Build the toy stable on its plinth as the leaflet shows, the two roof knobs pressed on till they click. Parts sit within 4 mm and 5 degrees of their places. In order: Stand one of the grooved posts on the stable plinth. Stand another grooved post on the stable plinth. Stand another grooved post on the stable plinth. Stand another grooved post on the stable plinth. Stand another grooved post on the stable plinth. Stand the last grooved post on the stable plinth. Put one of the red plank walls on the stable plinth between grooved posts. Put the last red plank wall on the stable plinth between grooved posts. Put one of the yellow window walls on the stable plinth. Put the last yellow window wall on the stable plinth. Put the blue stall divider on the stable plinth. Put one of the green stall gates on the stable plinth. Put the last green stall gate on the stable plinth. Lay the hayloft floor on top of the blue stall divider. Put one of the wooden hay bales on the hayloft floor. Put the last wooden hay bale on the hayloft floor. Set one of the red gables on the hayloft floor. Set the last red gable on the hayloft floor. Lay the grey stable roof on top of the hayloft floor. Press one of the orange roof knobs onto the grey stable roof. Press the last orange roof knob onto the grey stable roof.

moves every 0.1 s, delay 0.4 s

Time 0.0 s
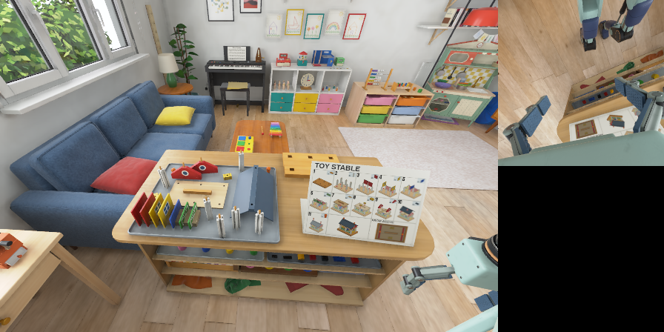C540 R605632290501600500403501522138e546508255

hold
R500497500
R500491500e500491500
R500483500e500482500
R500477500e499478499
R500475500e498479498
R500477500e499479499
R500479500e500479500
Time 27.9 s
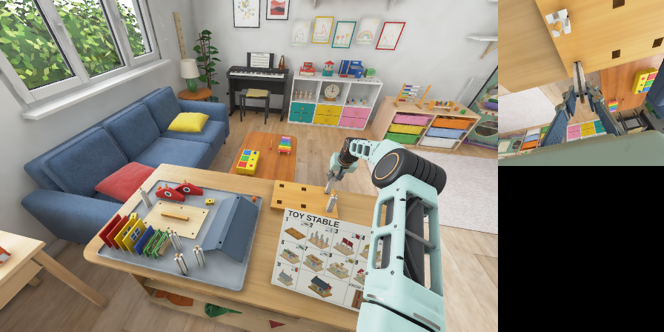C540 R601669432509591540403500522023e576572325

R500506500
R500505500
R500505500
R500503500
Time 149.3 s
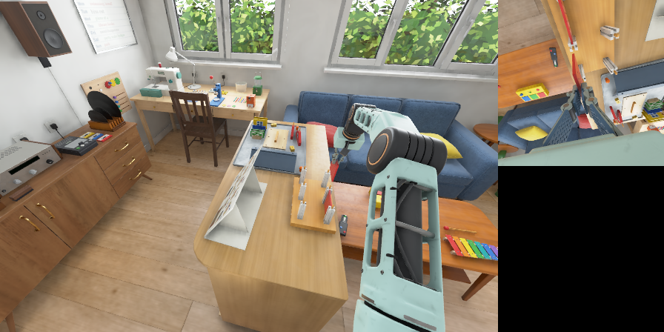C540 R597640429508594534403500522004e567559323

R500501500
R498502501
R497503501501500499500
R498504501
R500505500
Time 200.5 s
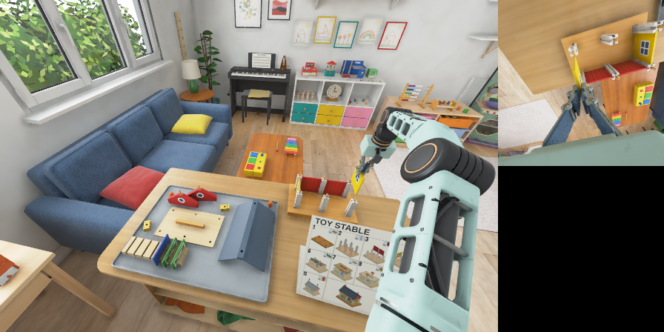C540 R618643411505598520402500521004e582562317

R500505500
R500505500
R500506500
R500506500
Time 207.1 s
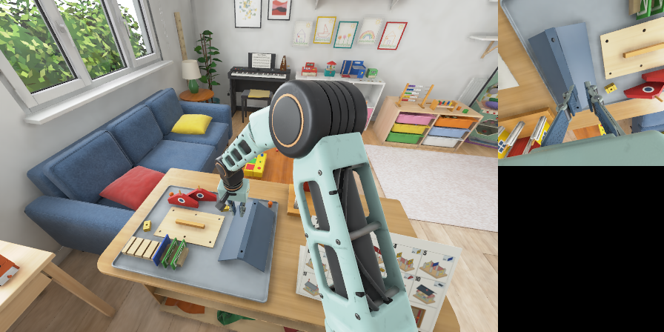C540 R483661373504599517402500521020e515533308

R448503485499500500500
R447503485
R447503485
R448503485500500501500
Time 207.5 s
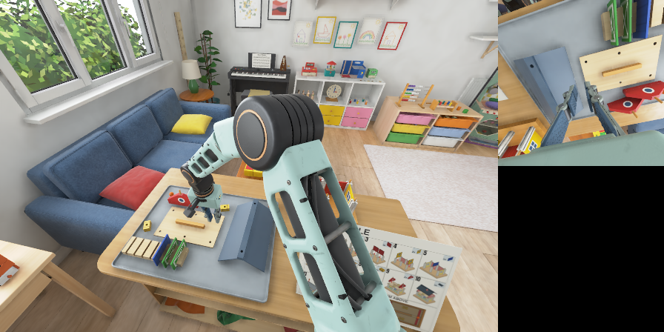C540 R457663366503599515402500521020e501539308

R448504486
R451510487
R454518487
R464525490
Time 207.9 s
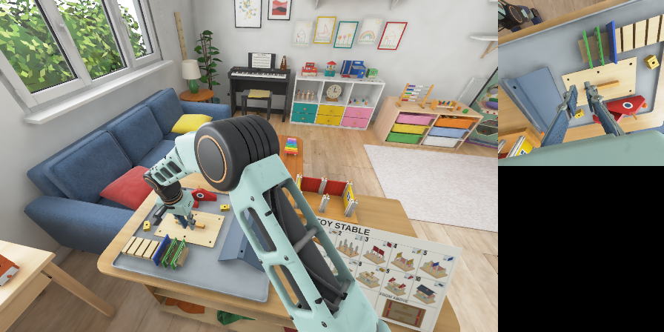C540 R436664360504599513402501521020e491545306

R479529494
R491525498
R497517499
R500509500
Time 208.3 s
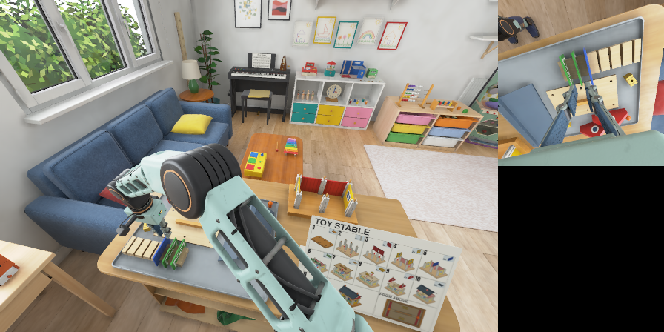C540 R415668354504599513402501521020e477557304

R501504500
hold
hold
hold
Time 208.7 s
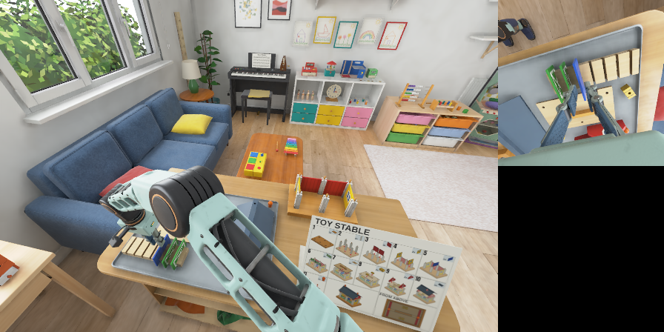C540 R409678352503599513402501521020e472566304

R501505501500499500500
R501510502
R501516502
R500519501
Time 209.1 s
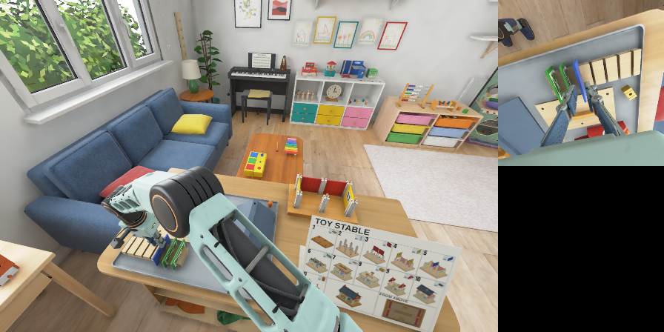C540 R409679352503599513402500521020e472566304

R500516500
R500510500
hold
R500501500
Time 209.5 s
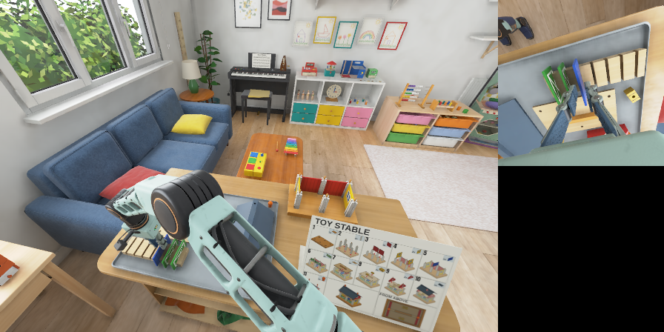C540 R409685353503599513402500520020e471569305

R500500500500500500480
hold
hold
hold
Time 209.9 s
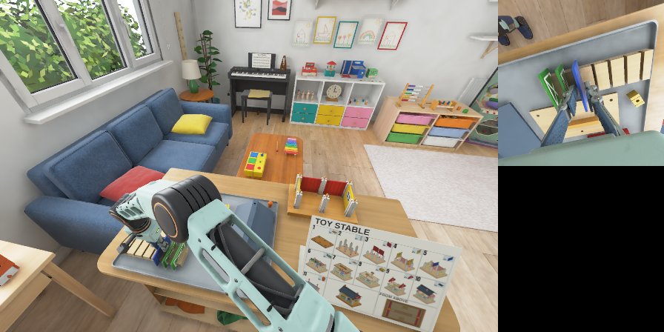C540 R409688353503599513402500520020e470572305

hold
hold
hold
hold
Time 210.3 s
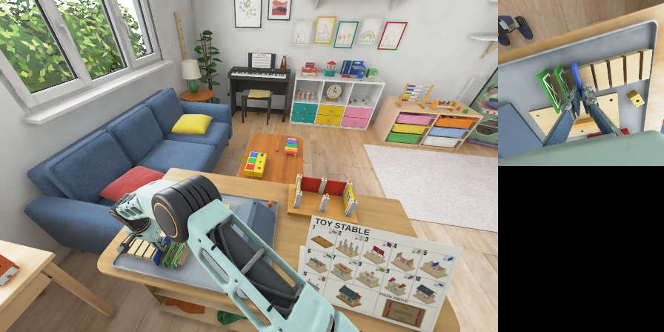C540 R409688353503599513402500520005e470572305

hold
R500493500
R500484500
R504471501e510480501
R510464503
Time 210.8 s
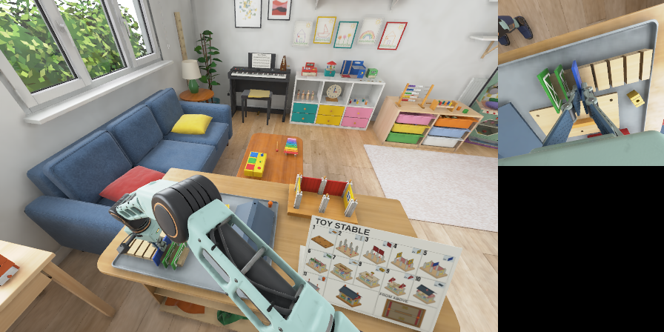C540 R409688353503599513402500520004e470572305

R522463509
R534469513
R544477517
R549484518
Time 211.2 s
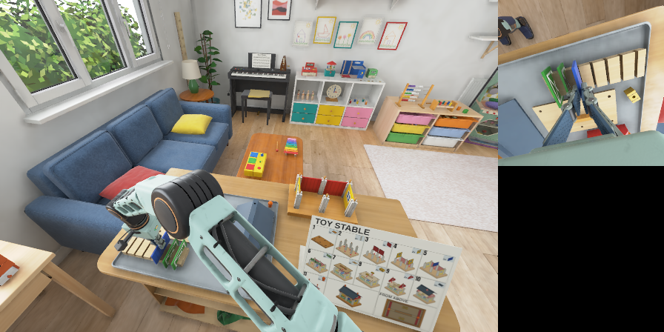C540 R410682353503599514402500520004e472567305

R551489518
R550491518
R551491519
R551491519
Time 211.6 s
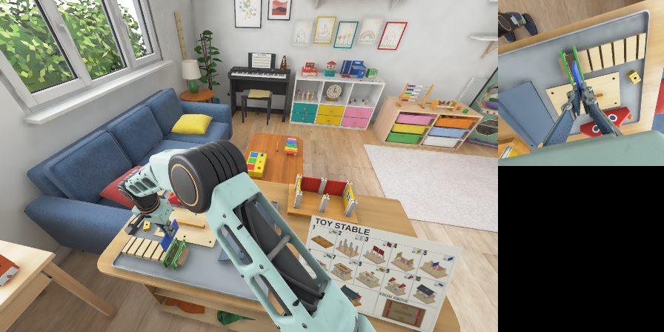C540 R423668358502599514402499520004e483553307

R551491518
R551491518
R551491519
R550492519e532492505
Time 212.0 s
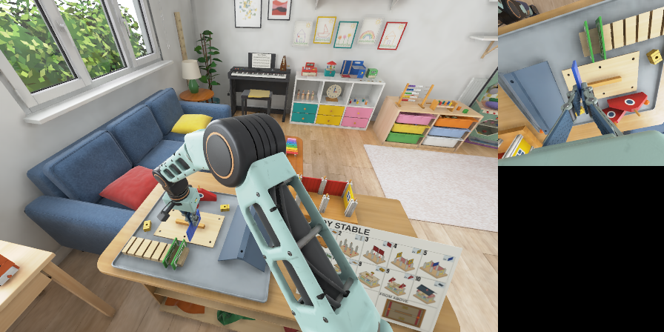C540 R446664366503599514402500520004e496543309

R550492519
R550491518
R550491518
R551491519
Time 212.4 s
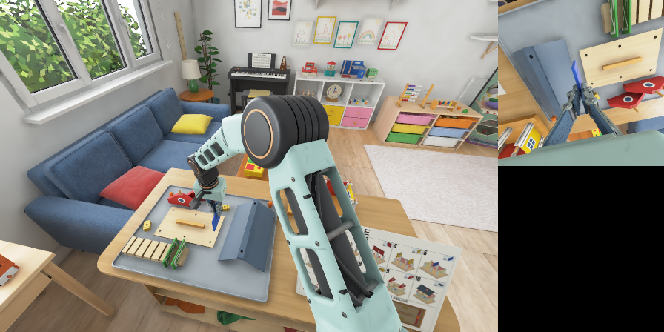C540 R468660374503599514402500520004e510537311

R551491519
R551492519
R551492518500501500500
R551492519
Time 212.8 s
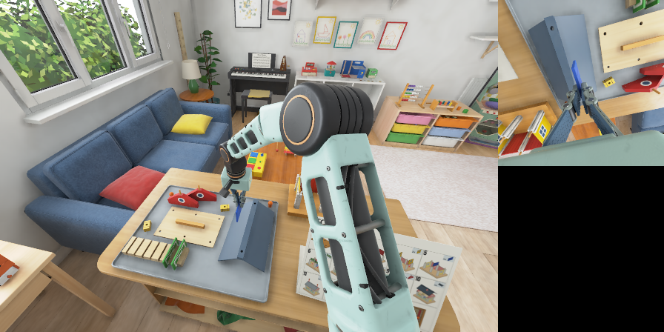C540 R490656382503599514402500520004e523535312

R551491519
R550491519
R551491519
R551492519
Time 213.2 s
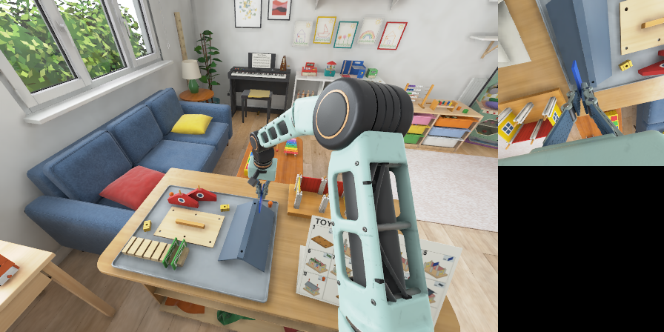C540 R513652390503599513402500521004e535534313

R551492519
R550492519
R550492518
R551492519
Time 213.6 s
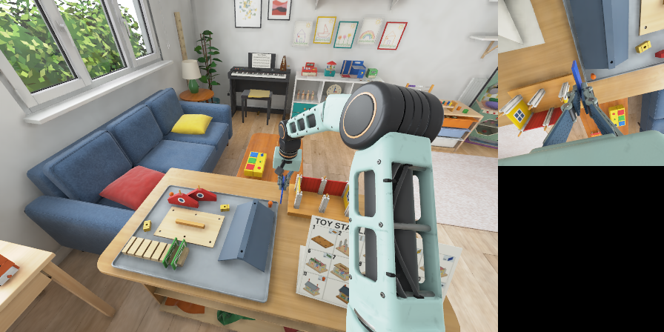C540 R535648398503599513402500521004e545536314

R551492519e525521508
R550493519e524524509
R549499518501500500500e520528511
R544507516
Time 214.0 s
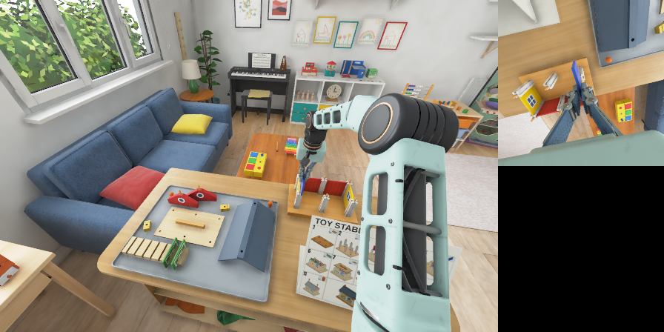C540 R557645407503599513402500521004e555542317

R529518512
R515523507
R505520502
R502512501
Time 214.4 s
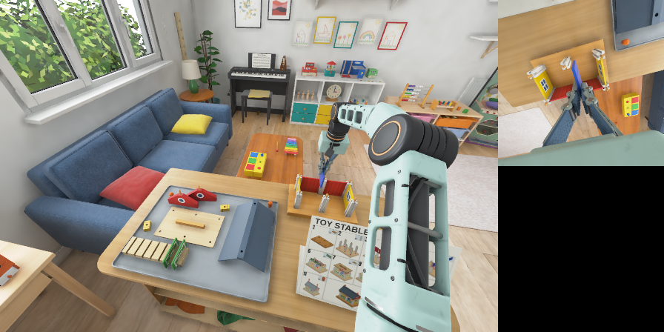C540 R580642415503599513402500521004e565553321

R500506500
hold
hold
R500500499
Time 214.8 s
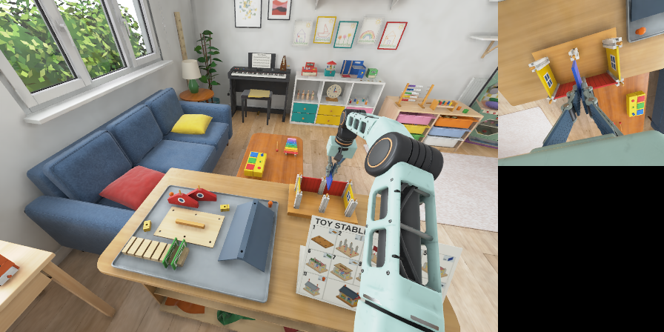C540 R588650418503599513402500521004e568563324

hold
hold
hold
hold
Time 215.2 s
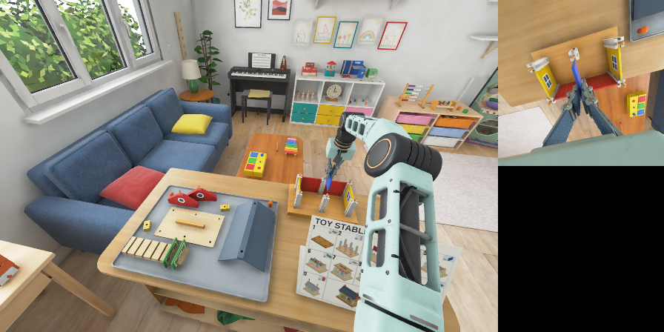C540 R588652418503599514402500521004e568563325

R500501501
R500503502
R500505502500499500500
R500505501
R500505500
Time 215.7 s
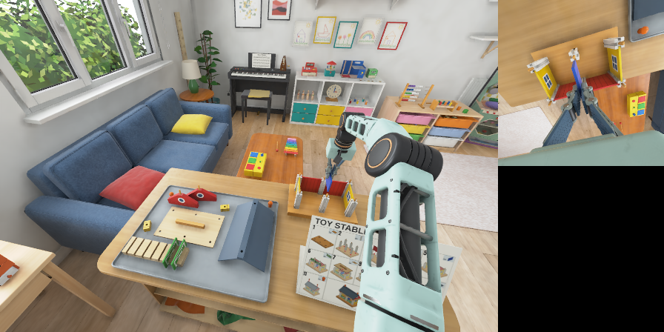C540 R589652418503599514402500521004e569563325

R500505500
R500505500
R500505500
R500505500
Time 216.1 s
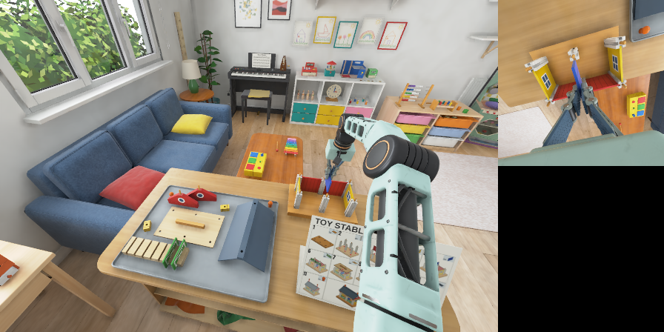C540 R588654418503599514402500520004e568565325

R500505500
R500505500
R500506500
R500505500
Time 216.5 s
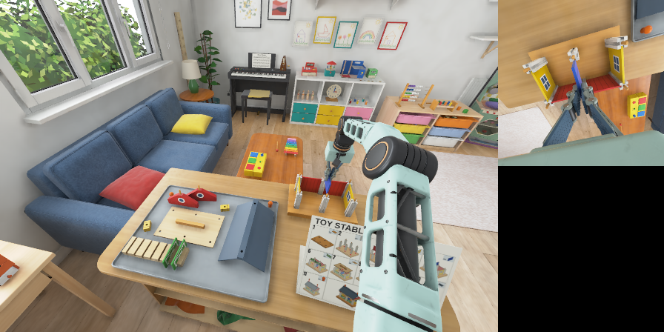C540 R588656418503599514402500520004e569565326

R500505500
R500505499
R500505500
R500503500
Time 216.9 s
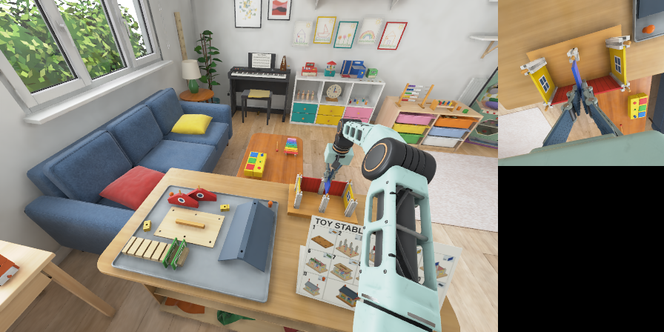C540 R588659418503599514402500520004e569567326

hold
hold
hold
R500506500
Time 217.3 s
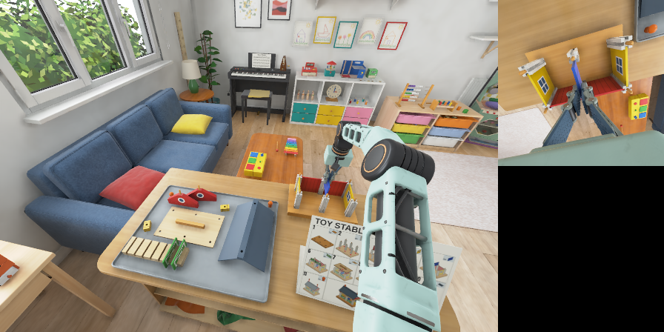C540 R589661418503599514402500520004e569567326

R500513500
R500519500
R500523500
R500525500
R500525501
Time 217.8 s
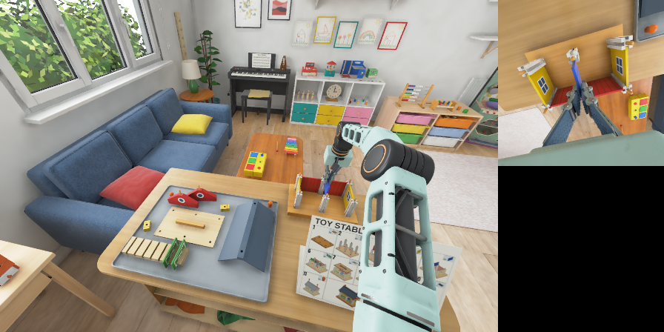C540 R588662418503599514402500520004e569568327

R500524500
R501523500
R500519500
R500514501
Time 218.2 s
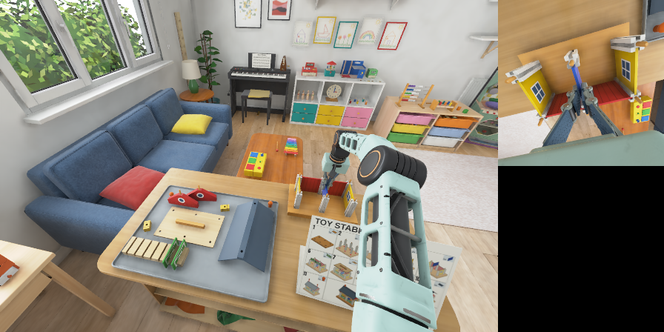C540 R588673418503599513402500520004e569575329

R500510500
R500506500
R500503500
hold
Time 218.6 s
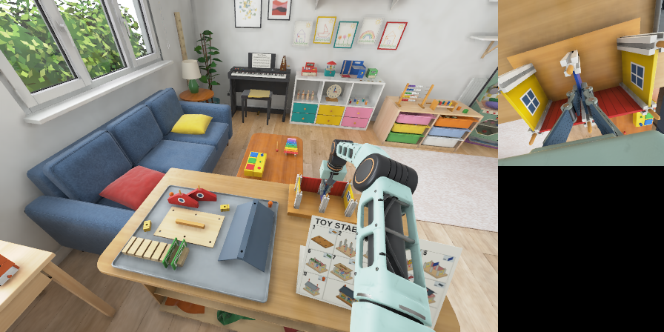C540 R589681418503599514402500520004e569579330

hold
R500501500500500500511
hold
hold
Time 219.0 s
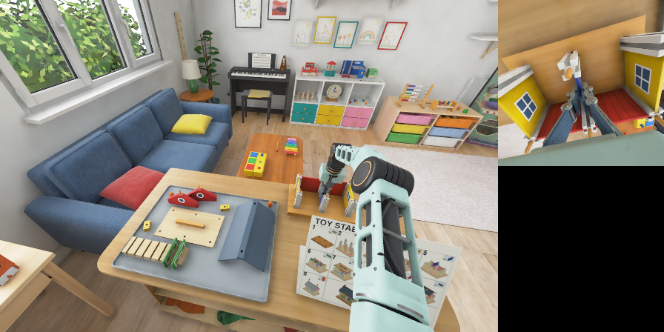C540 R589684419503599514402500520004e569581330

hold
R500496500
R500489500
R499476500
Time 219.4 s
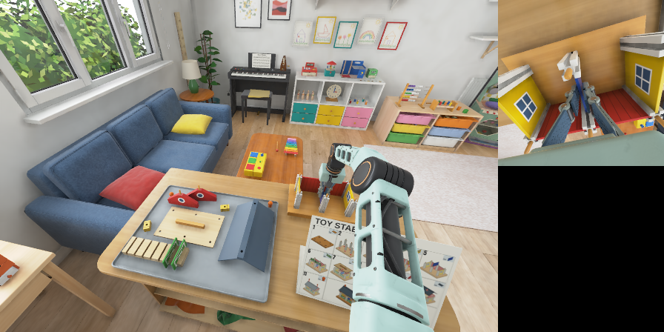C540 R589684419503599514402500520016e569581330

R498463499
R492457497
R483459492
R471467487499500501503
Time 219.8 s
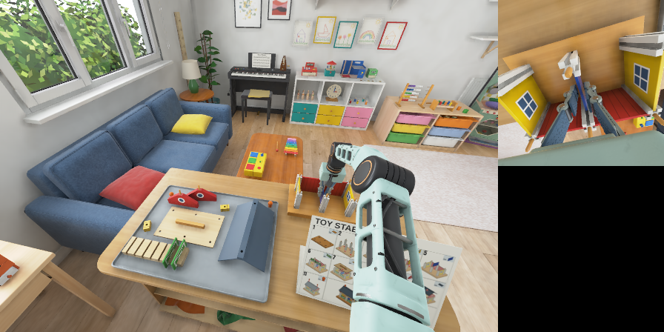C540 R589681418503599514402500520017e569577329

R460477483
R453486480
R451494478e482470489
R449499478e480475491
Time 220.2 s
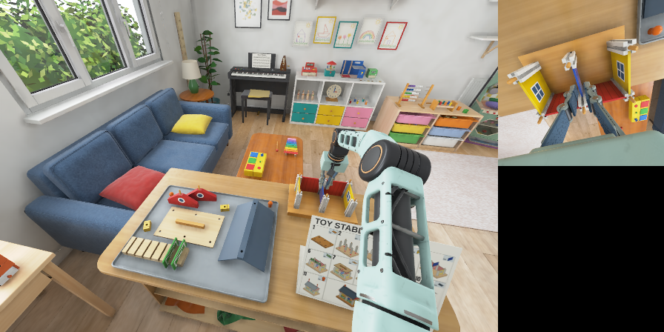C540 R585665417503599514402500520017e567566326

R449503478e478479492
R448504478499500500500e476483494
R449504478e476486495
R449503478498500500500
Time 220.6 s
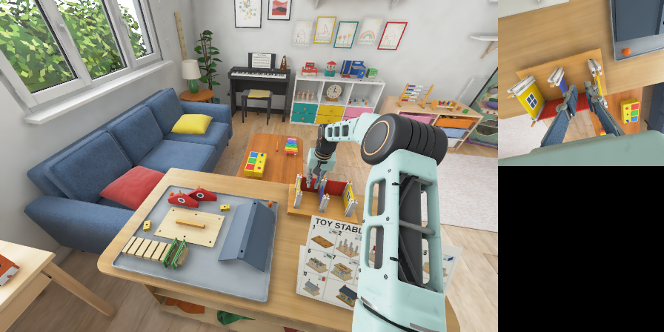C540 R566659409503599514402500520020e560550321

R450504477497500501500
R449504478497500501500
R450504478497500501500
R448503478
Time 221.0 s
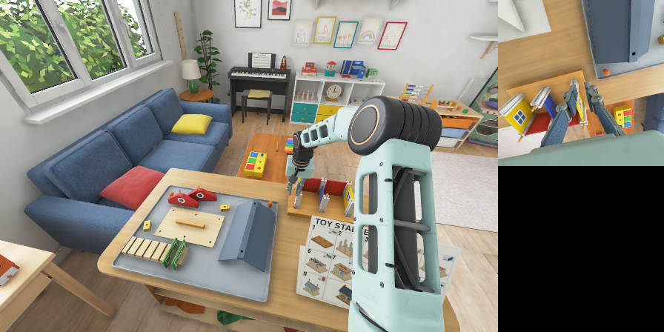C540 R543660399503599514402500520020e549542318

R449504478498500501500
R449504478497500501500
R450504478
R450504478498500500500
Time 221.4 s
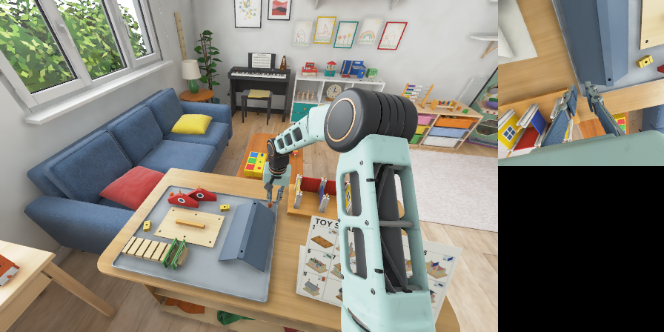C540 R520662390502599510402500520020e538538316

R449504478498500500500
R448504478497500501500
R449504478e478506499
R449504478498500501500
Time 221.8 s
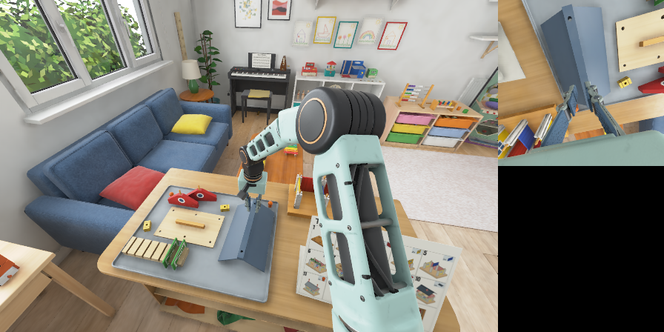C540 R498664380501600507402500520020e526537315

R450504478498500500500
R448504478498500501500
R449505477498500501500
R450504478498500501500
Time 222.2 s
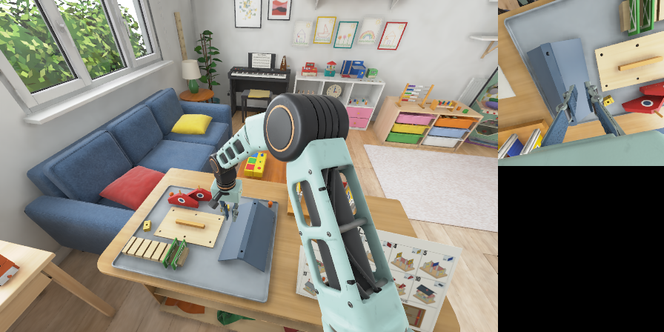C540 R475665370501600504402500520020e515539314

R449506478
R451511480
R457519482
R467525485
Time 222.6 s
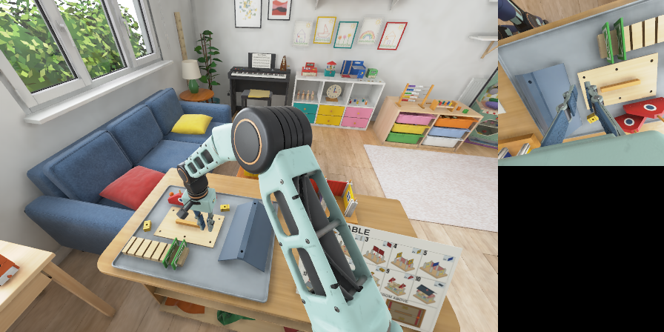C540 R453667361500600501402500521020e503543313

R479529491
R491525497
R498518499
R499510500
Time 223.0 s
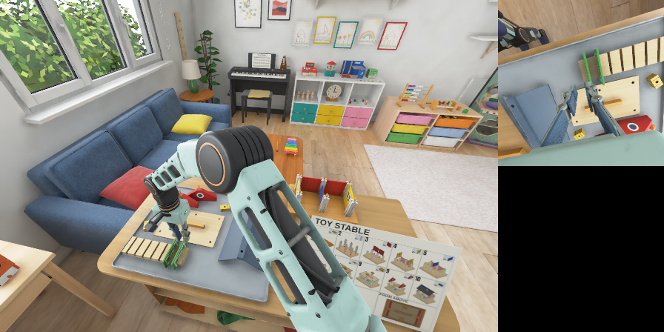C540 R432672352500600499402500521020e489551311

hold
hold
hold
R501505500
